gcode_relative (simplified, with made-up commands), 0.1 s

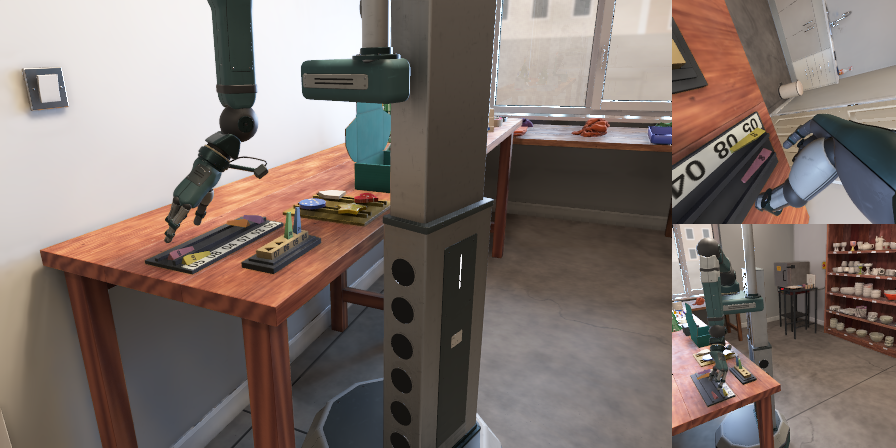R 187 474 65, 47 11 -88, -36 93 -8, 50, tips 15 2 125, 15 90 125, 6 44 74. Base. Camera -701 922 384, 68 -66 -32, -71 -71 -3

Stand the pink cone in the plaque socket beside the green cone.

G91 G1 X1.3 Y2.6 Z-2.4 A1.4 B0.5 C-0.4 S49.9
